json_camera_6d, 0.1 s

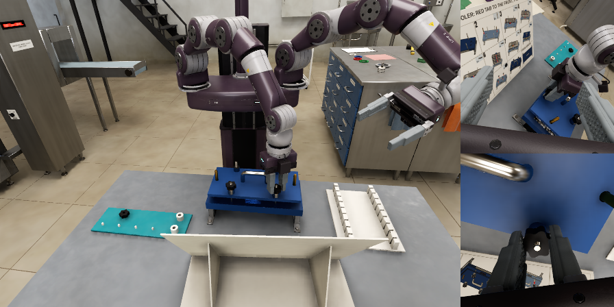R 140 102 787, 4 86 51, 95 -19 25, 28. L 341 -58 599, -87 48 6, -35 -70 62, 94. Base. Camera 651, -4 -85 -52
{"right": {"position": [0.140, 0.102, 0.787], "rotation": [-0.315, -0.476, 0.821, 0.948, -0.195, 0.251], "gripper": 0.028}, "left": {"position": [0.341, -0.058, 0.599], "rotation": [-0.339, -0.524, -0.782, -0.349, -0.701, 0.621], "gripper": 0.094}, "base": [0.000, 0.000, 0.000]}

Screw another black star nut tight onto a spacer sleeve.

{"right": {"position": [0.139, 0.101, 0.787], "rotation": [0.176, -0.513, 0.840, 0.983, 0.051, -0.175], "gripper": 0.000}, "left": {"position": [0.340, -0.058, 0.599], "rotation": [-0.340, -0.523, -0.782, -0.349, -0.701, 0.621], "gripper": 0.094}, "base": [0.000, 0.000, 0.000]}
